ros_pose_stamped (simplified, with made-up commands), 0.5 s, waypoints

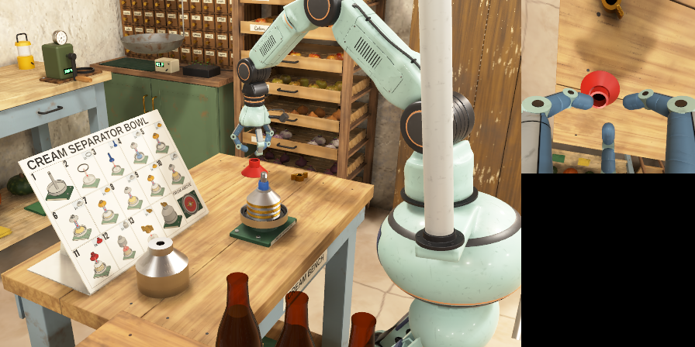R 529 -169 895, -1 0 -100, 26 97 0, 43, tips 0 -30 133, 25 15 133, -25 15 133. Base. Camera -255 1167 1480, 46 -80 -39, -87 -50 0
pose: {position: {x: 0.5288, y: -0.1693, z: 0.8949}, orientation: {x: -0.131, y: -0.991, z: 0.000, w: 0.005}}
gripper: {position: 0.0430}
thumb: {thumb_x: 0.0000, thumb_y: -0.0295, thumb_z: 0.1329}
index: {index_x: 0.0254, index_y: 0.0148, index_z: 0.1328}
middle: {middle_x: -0.0254, middle_y: 0.0151, middle_z: 0.1328}
base: {forward: 0.0000, left: 0.0000, turn_left: 0.000}

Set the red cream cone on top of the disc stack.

pose: {position: {x: 0.5381, y: -0.1823, z: 0.8868}, orientation: {x: -0.131, y: -0.991, z: 0.002, w: 0.002}}
thumb: {thumb_x: 0.0000, thumb_y: -0.0297, thumb_z: 0.1333}
index: {index_x: 0.0251, index_y: 0.0142, index_z: 0.1327}
middle: {middle_x: -0.0255, middle_y: 0.0152, middle_z: 0.1327}
base: {forward: -0.0002, left: -0.0001, turn_left: 0.000}
